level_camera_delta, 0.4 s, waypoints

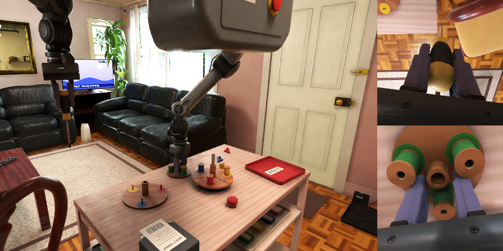R -37 498 1031, 1 100 -1, 72 0 69, 35. L -384 128 715, -1 100 0, -85 -1 -53, 27. Base. Camera 1330, 0 27 96, 100 -1 0

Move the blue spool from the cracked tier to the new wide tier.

R500471500 L500500500500500500491 B500500500
